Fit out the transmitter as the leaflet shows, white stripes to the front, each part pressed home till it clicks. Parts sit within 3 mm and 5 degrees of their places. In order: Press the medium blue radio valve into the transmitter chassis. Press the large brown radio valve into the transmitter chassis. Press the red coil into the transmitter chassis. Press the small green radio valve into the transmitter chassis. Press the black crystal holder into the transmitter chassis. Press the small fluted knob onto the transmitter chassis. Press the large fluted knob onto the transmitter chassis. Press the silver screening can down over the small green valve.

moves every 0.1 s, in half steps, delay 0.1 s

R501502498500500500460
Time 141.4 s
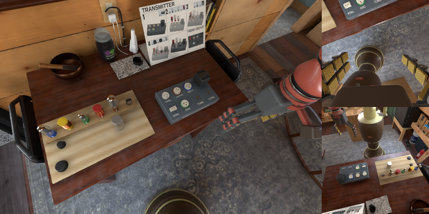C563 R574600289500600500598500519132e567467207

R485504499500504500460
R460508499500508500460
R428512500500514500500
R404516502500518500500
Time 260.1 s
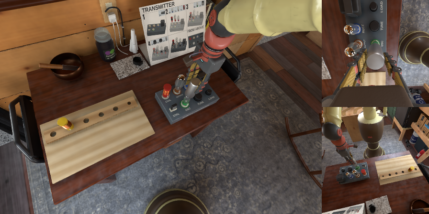C563 R547621337500600500547500412043e556496249

R500530496
R500550496
R501560498
R501564498
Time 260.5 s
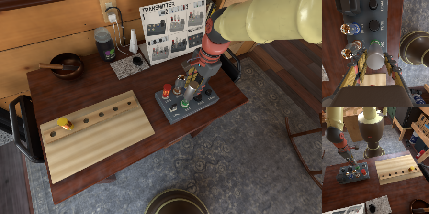C563 R546628337500600500547499412043e556498251

R501558498
R502544496
R502530496
hold
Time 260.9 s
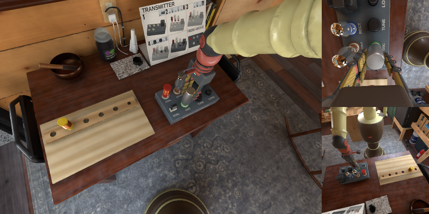C563 R546638337500600500547500412043e555504255

R501506498
hold
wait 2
R501502498
R502506496
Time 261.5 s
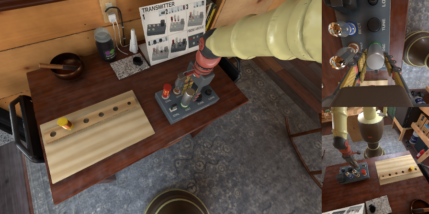C563 R546640337500600500547500412043e555505256

R502510496
R501512498
R501512498
R501512498
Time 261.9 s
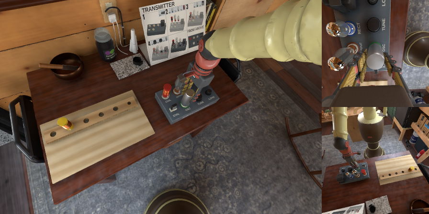C563 R547641337500600500547500412043e555506256

R501512498
R501510498
R501510498
R501512498
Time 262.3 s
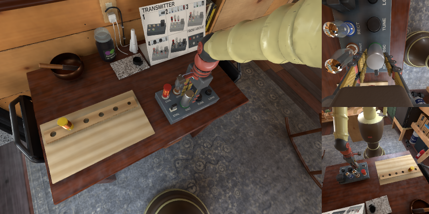C563 R547643337500600500547500412043e555507257

R501512498
R501510498
R501510498
R501512498
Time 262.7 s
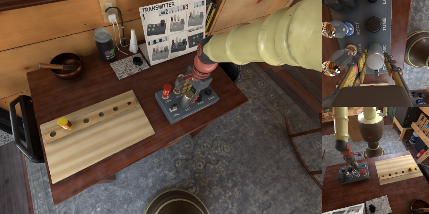C563 R547645337500600500547500412043e555508258

R501516498
R499520497
R500502500
R501502498
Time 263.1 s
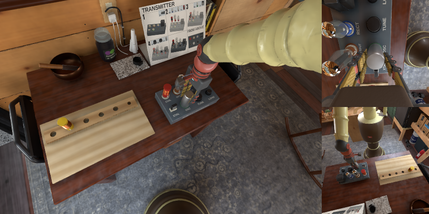C563 R547645337500600500547500412043e555509258

hold
hold
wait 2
R499500497
hold
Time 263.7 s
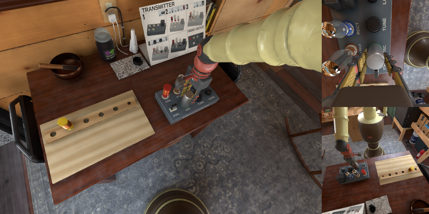C563 R547645337500600500547500412043e555508258

R499498497
hold
hold
R501498498500500500517
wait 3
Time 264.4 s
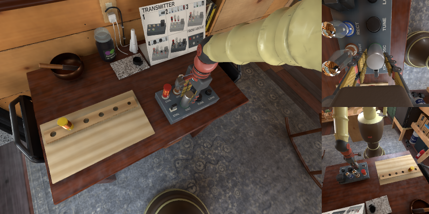C563 R547645337500600500547500412043e555508258

hold
hold
hold
hold
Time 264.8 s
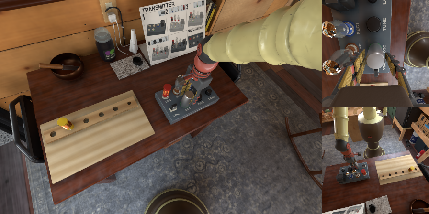C563 R547645337500600500547500412060e555508257

R501502498
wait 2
R501476498
R502448496
R505416494502500501500
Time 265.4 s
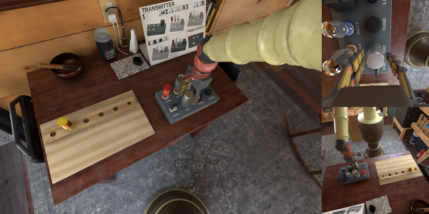C563 R547645337500600500547500412061e555507257

R514406482
R532408469
R549422454
R559446448
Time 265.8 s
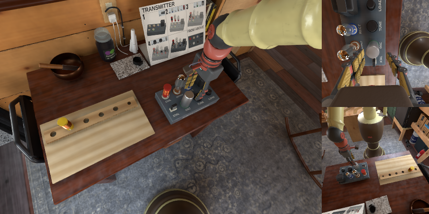C563 R549626334500600501547501412061e557496248

R556468450
R540494462
R524512476
R511516488
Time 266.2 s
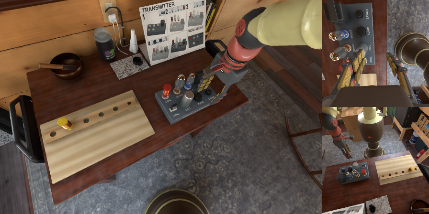C563 R560618325500600501547501412061e562488239

hold
hold
hold
hold
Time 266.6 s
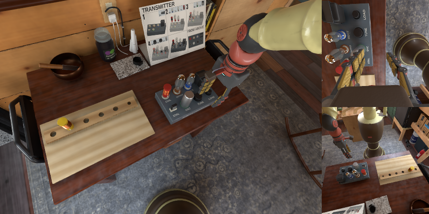C563 R561620324500600500547500412061e563488239

hold
hold
hold
hold
